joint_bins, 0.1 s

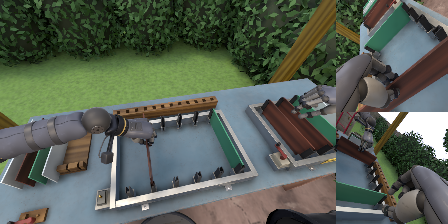R joints -4 62 34 77 124 -103 -76, 385 -499 276, 18 47 -87, 32 81 50, 10, tips 15 29 125, 15 65 125, 6 43 74, -10 41 66, -21 39 60. L joints 67 45 -86 121 71 -45 -14, 414 31 153, 15 -7 -99, -6 99 -8, 0, tips 16 -38 124, 26 -52 125, 6 -53 125, -10 -43 57, -22 -41 52. Torso joints 753. Base. Camera 127 -11 661, 64 -9 -76, -13 -99 0

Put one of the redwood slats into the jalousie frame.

128 128 128 128 128 128 128 27 128 128 128 128 128 128 128 128 128 128 128 128 128 128 128 124 127 126 125 124 131 126 0 128 127 127 128 128 127 128 128 128 128 128 128 128 128 128 128 128 128 128
